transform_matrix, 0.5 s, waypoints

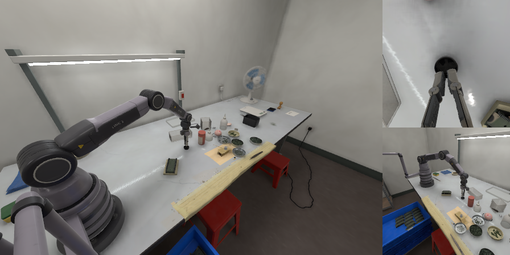R 577 44 44, 0 0 -100, -30 -95 0, 5. Camera 49 -442 591, 66 55 -51, 64 -77 0
matrix: 0.954 -0.301 -0.004 0.577 -0.301 -0.954 0.002 0.044 -0.004 0.000 -1.000 0.044; gripper: 0.005

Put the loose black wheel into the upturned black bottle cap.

matrix: 0.953 -0.302 0.017 0.594 -0.302 -0.953 -0.005 -0.003 0.017 -0.001 -1.000 0.052; gripper: 0.017
